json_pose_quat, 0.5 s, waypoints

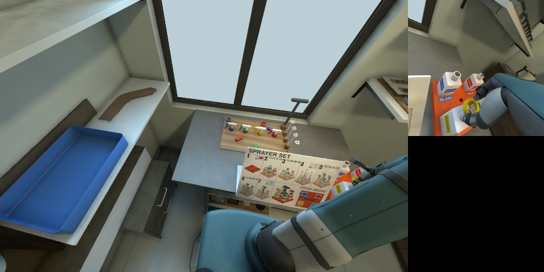R 404 -454 192, 1 0 -100, 58 -82 0, 21, tips 15 21 124, 15 70 126, 7 45 62. Base. Camera 13 187 855, 60 11 -79, 19 -98 0
{"arm": {"position": [0.404, -0.454, 0.192], "rotation": [0.000, -0.953, -0.302, -0.003], "gripper": 0.021, "thumb": [0.015, 0.021, 0.124], "index": [0.015, 0.070, 0.126], "middle": [0.007, 0.045, 0.062]}, "base": [0.000, 0.000, 0.000]}

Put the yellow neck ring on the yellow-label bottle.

{"arm": {"position": [0.394, -0.461, 0.184], "rotation": [0.001, -0.956, -0.294, 0.001], "gripper": 0.006, "thumb": [0.016, 0.033, 0.122], "index": [0.016, 0.059, 0.123]}}
